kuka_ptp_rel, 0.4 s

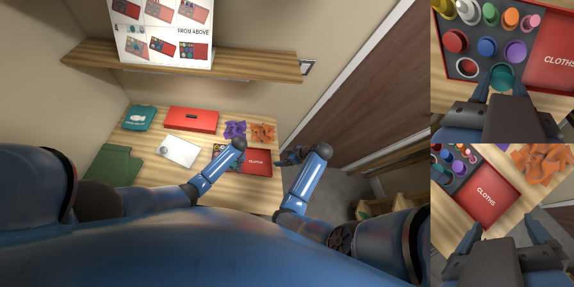R joints 26 6 105 26 -105 -73, 479 -309 128, 25 35 -91, 82 -57 0, 94. L joints -37 15 84 0 -99 37, 439 -54 61, 0 0 -100, 0 -100 0, 49. Torso joints 747. Base. Camera 97 9 856, 50 7 -86, 14 -99 0

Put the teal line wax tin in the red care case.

L: PTP_REL {A1 0.01, A2 0.01, A3 -0.43, A4 0.00, A5 0.43, A6 -0.01}
L: GRIP(44.4)
